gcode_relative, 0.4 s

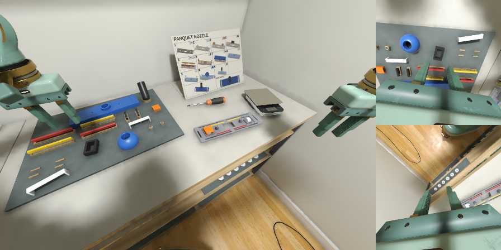R 452 -360 154, -1 -1 -100, 0 100 -1, 40. L 459 354 159, 1 0 -100, -39 92 -1, 43. Base. Head 2 47. Camera 225 3 405, 69 3 -73, 4 -100 0

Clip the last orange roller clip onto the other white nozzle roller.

T2 G91 G1 X0.0 Y-0.4 Z0.1
M100 (base) 1.5 19.8 3.2
